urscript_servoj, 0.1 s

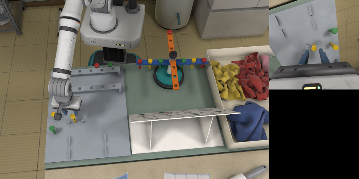R joints 2 38 80 0 61 -5, 681 -21 112, 0 0 -100, 6 -100 1, 37. Torso joints 470. Camera 1157 313 1208, -50 -6 -87, -13 99 1
servoj([0.0327, 0.6709, 1.4004, -0.0056, 1.0680, -0.0880])
rq_move(170)
set_torso([0.470])

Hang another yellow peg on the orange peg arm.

servoj([0.0329, 0.6879, 1.4200, -0.0057, 1.0324, -0.0880])
